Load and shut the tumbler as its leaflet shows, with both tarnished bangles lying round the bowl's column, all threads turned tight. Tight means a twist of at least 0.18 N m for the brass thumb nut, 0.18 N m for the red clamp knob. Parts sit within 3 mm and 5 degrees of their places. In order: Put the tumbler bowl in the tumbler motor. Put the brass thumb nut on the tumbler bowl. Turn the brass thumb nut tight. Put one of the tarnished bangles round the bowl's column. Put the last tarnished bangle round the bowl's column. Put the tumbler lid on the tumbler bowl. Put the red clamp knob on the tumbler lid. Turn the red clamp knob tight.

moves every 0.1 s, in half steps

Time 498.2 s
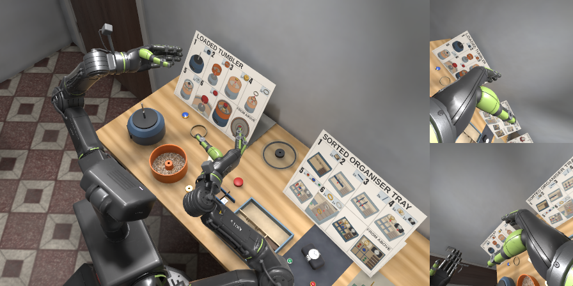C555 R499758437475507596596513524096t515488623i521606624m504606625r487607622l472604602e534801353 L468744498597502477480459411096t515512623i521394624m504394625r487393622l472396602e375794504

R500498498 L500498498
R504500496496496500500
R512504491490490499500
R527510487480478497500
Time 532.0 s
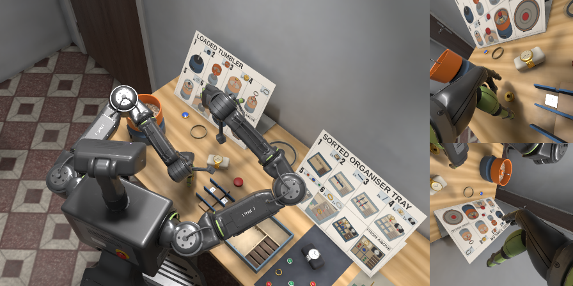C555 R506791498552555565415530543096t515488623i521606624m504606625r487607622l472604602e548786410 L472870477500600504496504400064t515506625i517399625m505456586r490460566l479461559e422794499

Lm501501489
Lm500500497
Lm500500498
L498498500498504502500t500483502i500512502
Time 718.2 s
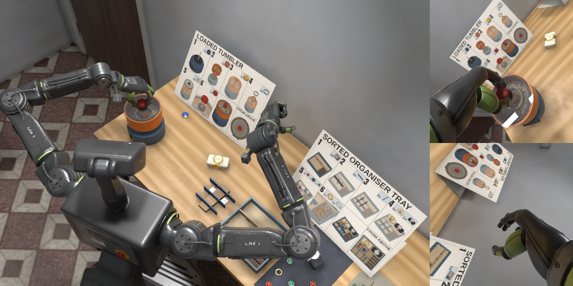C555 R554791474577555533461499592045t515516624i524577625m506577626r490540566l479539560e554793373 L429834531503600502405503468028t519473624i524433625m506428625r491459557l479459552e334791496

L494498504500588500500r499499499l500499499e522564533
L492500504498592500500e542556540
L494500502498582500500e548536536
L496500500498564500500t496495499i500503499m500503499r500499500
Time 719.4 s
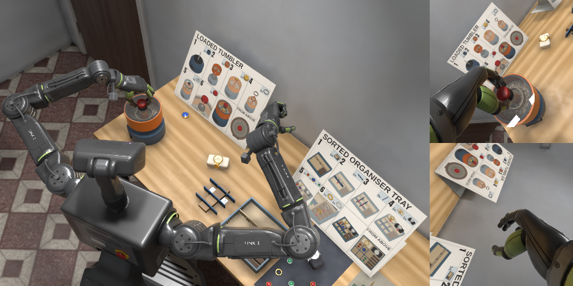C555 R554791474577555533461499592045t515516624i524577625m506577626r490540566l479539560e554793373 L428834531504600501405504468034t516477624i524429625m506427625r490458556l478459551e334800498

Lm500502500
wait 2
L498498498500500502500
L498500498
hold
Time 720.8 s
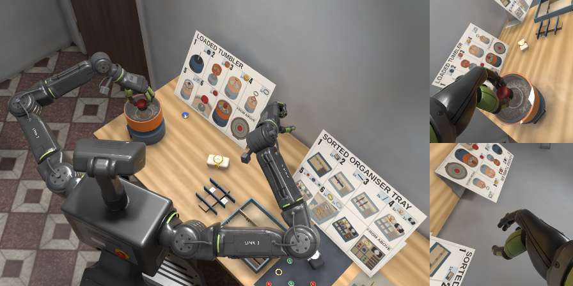C555 R554791474577555533461499592045t515516624i524577625m506577626r490540566l479539560e554793373 L428835532503600500401503510027t519472624i524431625m506430625r490460563l479461557e339801502

L498498496500562500500t496481494i499513497r500500497l501500498
L498498494498540500500r500500497l500500498
Lt494481494r500500497l500500498
L496498494
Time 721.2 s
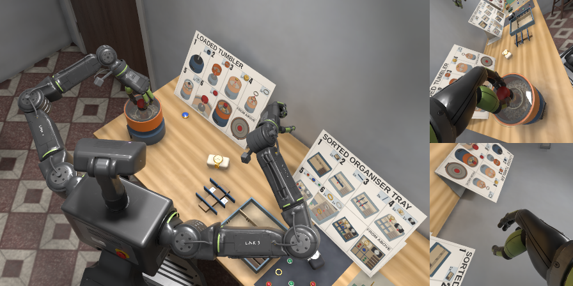C555 R554791474577555533461499592045t515516624i524577625m506577626r490540566l479539560e554793373 L428834532503600498408504539026t520473624i524432625m504431625r490460560l479461555e345802505

Lt493481494i499511497r500499497l500499498
Lt495485496i499509498m501508498l500500498
L498498496500484500500t498494499i500503499m501503499r499500500l501500500
L498498496502460500500t501501500i500499500m500499500r500501502l500500501
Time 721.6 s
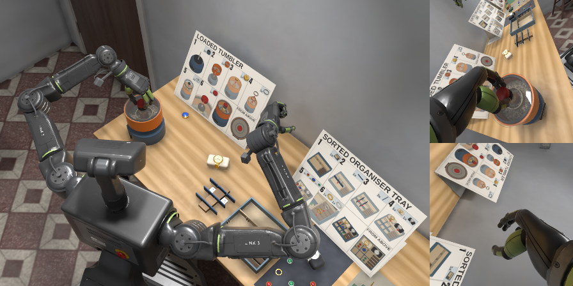C555 R554791474577555533461499592045t515516624i524577625m506577626r490540566l479539560e554793373 L428834531503600498406504535027t519473624i524432625m505430625r490459558l479460553e344802505

L498498498502434502500t501503500i500496500m499497500l500500502
L498498498500416500500e454488470
L500496498500422498500
L502496498500440498500t495496500m502500500r500500507l500501505
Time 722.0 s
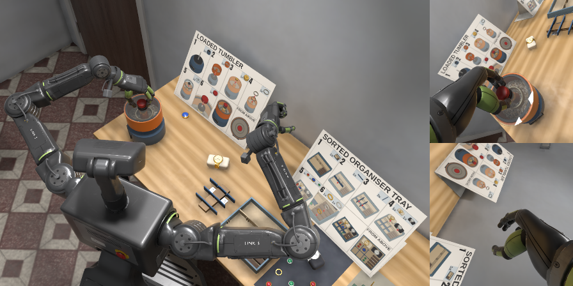C555 R554791474577555533461499592045t515516624i524577625m506577626r490540566l479539560e554793373 L428835531502600500402503483034t520476624i524428625m504426625r490460560l479460554e335800499

L500498500500466498500t495496500
L500498500
Li500502500m501502500
Lt500489497i499506499m500506498r500499498l501499499
Lt501481494i499510498m500510497r500500497l501499497
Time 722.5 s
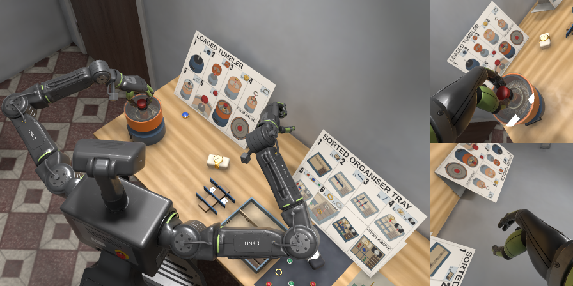C555 R554791474577555533461499592045t515516624i524577625m506577626r490540566l479539560e554793373 L428835531503600501405503468030t516473624i524429625m506427625r490460566l479461559e334800498

L500498498500504500500t501479493i499510497m500511496
L498498498500522500500t501478493i499510498m500511497r500500497l500500498
L498498498502546500500r500500497l500500498
L498498498500564502500l500500498e525502517
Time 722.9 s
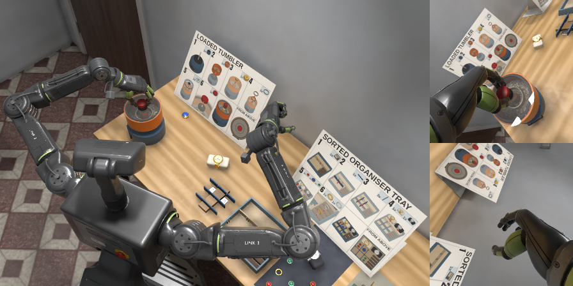C555 R554791474577555533461499592045t515516624i524577625m506577626r490540566l479539560e554793373 L428835531503600501401503484027t519472624i524430625m506428625r491460562l479460556e335801499

L498498498500574502500t498480494r499500497l501499498
L498498496500572500500t495481494i499512497l500499498
L498498496500562498500t492482494r500499497l500499498
L498498496500540500500
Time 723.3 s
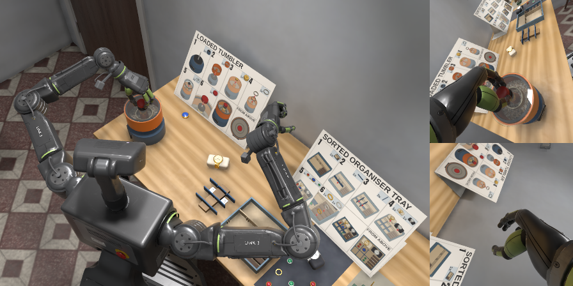C555 R554791474577555533461499592045t515516624i524577625m506577626r490540566l479539560e554793373 L428835531503600499406503533024t523470624i524432625m505429625r490460559l479459553e343802504

Lt489482494i499509498r500499498l500499498
hold
hold
L500498504500480500500t495486495i499504498m500509497r500499499
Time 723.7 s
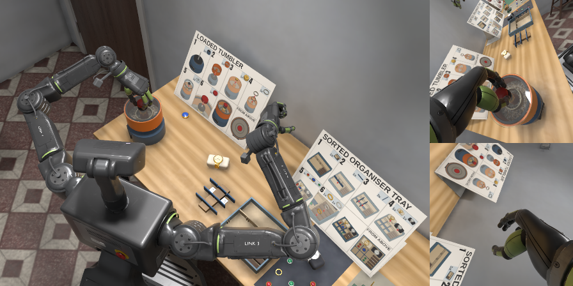C555 R553791474577555533461499592045t515516624i524577625m506577626r490540566l479539560e554793373 L427835531503600498408503539022t520469624i524435625m506429625r490459557l478458551e344802505

L502498504502456500500t497495499i500501500m500504499r500499500
L502496504502430500500t501501500i500498500m500499500r500500501e454488472
L500496504502414498500t502503500i500496501m500498500r500501501
L500498504502422498500t502503500i500496500m499498500
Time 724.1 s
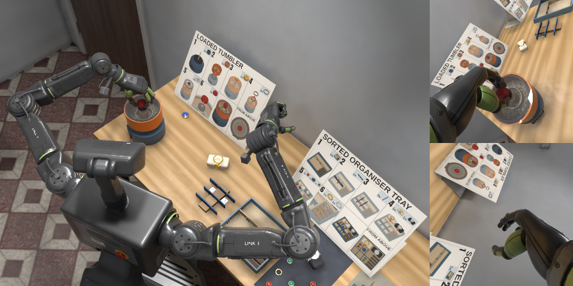C555 R554791474577555533461499592045t515516624i524577625m506577626r490540566l479539560e554792373 L428835531502600500400502495029t519473624i525431625m506426626r490459557l478458551e336800500

L500498502500442498500t496498499i499501500m500502499r500501509l501503508
L500496500500468498500t496489498i498506499m500507498r500500507l501502507
Lt498481495i498510498m500510497r500499502l500501503
Lt500483495m500508498r500500497l500500498
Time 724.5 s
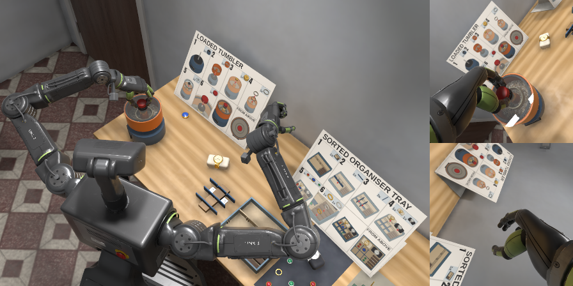C555 R554791474577555533461499592045t515516624i524577625m506577626r490540566l479539560e554793373 L428835531503600501405503468027t517472624i524431625m506428625r490459564l479461557e334800498

L498496502502504500500t501481495i499509498m500509498r500500497l501500498
L498498502500526500500t501479493i498510497m500510497r499500497l501499498
L498498502500548500500i498511497l501499498
L498498500500566500500t500479493r500500497l500500498e525502517
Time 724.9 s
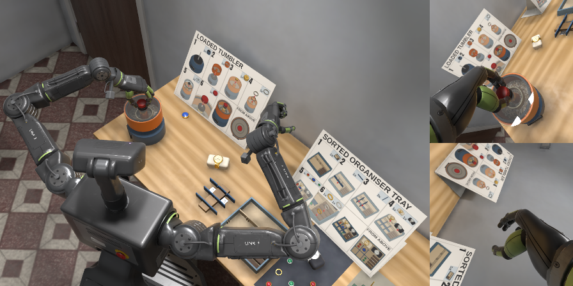C555 R554791474577555533461499592045t515516624i524577625m506577626r490540566l479539560e554793373 L428835531503600500401503485026t521471624i524431625m505429625r490459560l479460554e335801499

L498498498500574500500t497479493r500499497l500500498
L498498498500572500500
L498498500500562500500t492482494i499512497l500499499
L498498500500538500500
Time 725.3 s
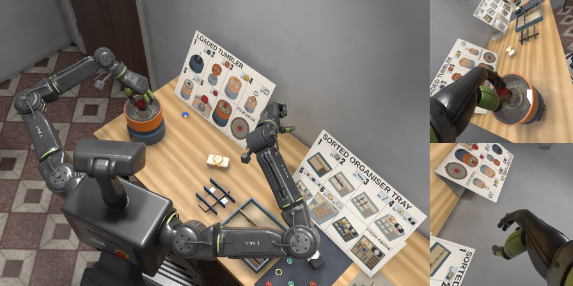C555 R554791474577555533461499592045t515516624i524577625m506577626r490540566l479539560e554793373 L428835531503600499406503534022t526468623i524432625m505429625r490458557l479460552e343802504

Lt489483494m501509497r500499499l500499499
hold
Lt488484494i499509498m501510497r500499499l500499499
Lt492488496i499506498m501507498
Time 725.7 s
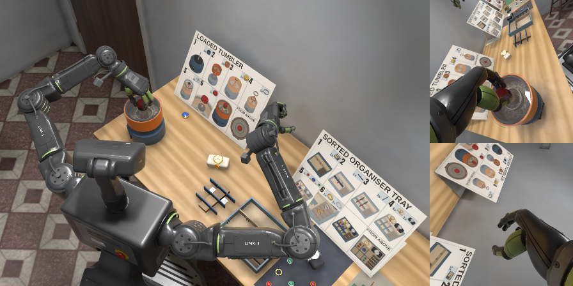C555 R554791474577555533461499592045t515516624i524577625m506577626r490540566l479539560e554793373 L427835531502600498408503540021t524467623i524434625m505429625r490457556l478458551e345802505

Lt497496499i500502499m500503499
Lt501501500i500498500m500499500l500501501
Lt500503500i500497500m500497500r500501501
Lt499505500i500495500m500495500
Lt494512501i500493500m500493500r500500503l500500501
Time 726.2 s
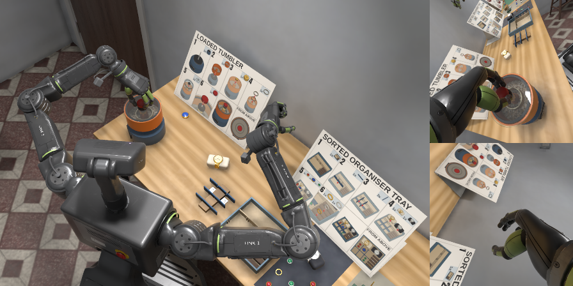C555 R554791474577555533461499592045t515516624i524577625m506577626r490540566l479539560e554793373 L428835531503600498408503540028t525471623i524430625m505426625r490458557l478459552e345802505

Lt491513501i500494501m501497500r500501504l501503503
Lt492508501i500497501m501502501r500501503l501502505
Lm501503500r500501506l501501503
Lt498500500m500502500l501500503
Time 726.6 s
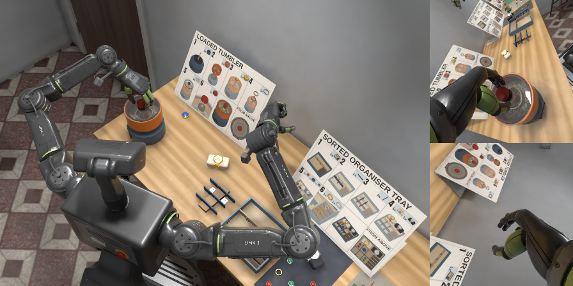C555 R554791474577555533461499592045t515516624i524577625m506577626r490540566l479539560e554793373 L428835531503600498408503540043t516482625i524424626m506424625r490459562l478461556e345802505

Lr500500504
Lt499500500l500500502
Ll500500502
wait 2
L498480498
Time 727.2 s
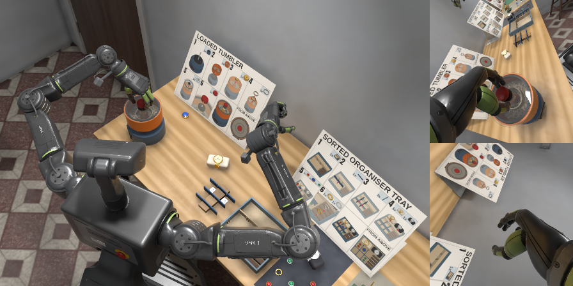C555 R554791474577555533461499592045t515516624i524577625m506577626r490540566l479539560e554793373 L428835531503600498408503540042t515482624i524425626m506425625r490459566l479461559e345802505

L498458496504502500500
L500430494522506495500e493466490
L500410492542510492500e483460483
L495406490558512489500
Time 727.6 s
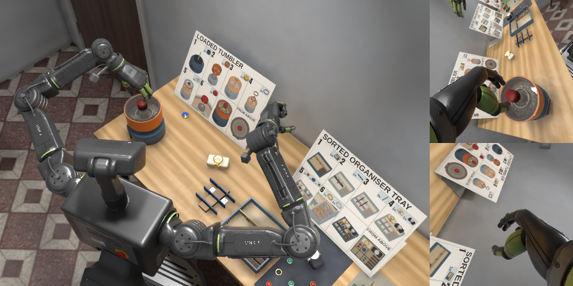C555 R554791474577555533461499592045t515516624i524577625m506577626r490540566l479539560e554793373 L428822531506599514410499543042t515482624i524425626m506425625r490459566l479461559e343796503

L493412490565514487500
L494420494567516484500
L492426502565516483500
L489432517559514481500
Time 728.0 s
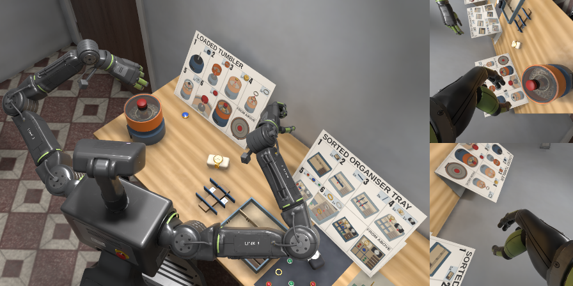C555 R554791474577555533461499592045t515516624i524577625m506577626r490540566l479539560e554793373 L427804532520580557414486550042t515482624i524425626m506425625r490459566l479461559e336794498

L485438529553512481500
L488452531539510486500
L491466524526506491500e485500489
L497482514512502495500
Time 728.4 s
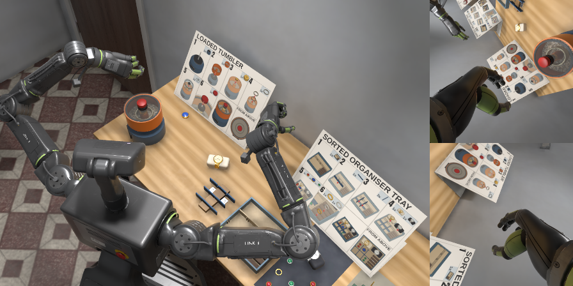C555 R553791474577555533461499592045t515516624i524577625m506577626r490540566l479539560e554793374 L425793539532557576416480551042t515482624i524425626m506425625r490459566l479461559e331795495

hold
L500498498
hold
hold
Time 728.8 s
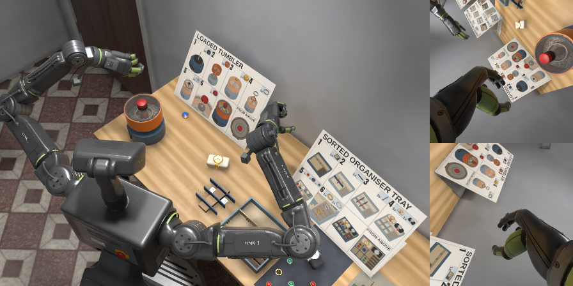C555 R554791474577555533461499592045t515516624i524577625m506577626r490540566l479539560e554793373 L425792540533555577416480551042t515482624i524425626m506425625r490459566l479461559e331795495

hold
hold
hold
hold
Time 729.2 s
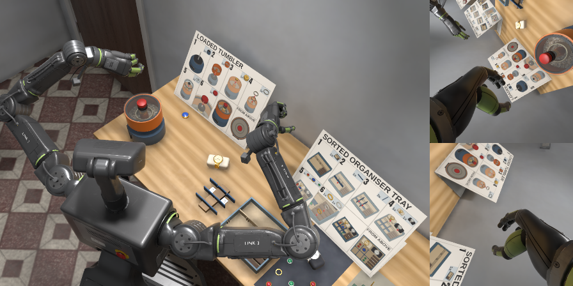C555 R554791474577555533461499592045t515516624i524577625m506577626r490540566l479539560e554793373 L425792540533555576416480551042t515482624i524425626m506425625r490459566l479461559e331795495

done
